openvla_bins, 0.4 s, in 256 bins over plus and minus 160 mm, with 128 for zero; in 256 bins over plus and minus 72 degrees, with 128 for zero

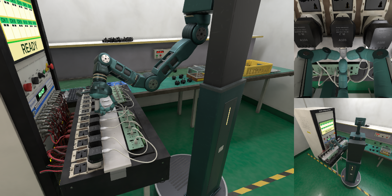R -199 71 752, 9 90 42, 24 -43 87, 11, tips 0 -16 137, 15 9 137, -6 4 131. Base. Camera 540, -2 -91 -41

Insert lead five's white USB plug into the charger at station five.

134 129 131 130 129 124 23 128 121 131 135 132 132 128 127 127 128 128 128
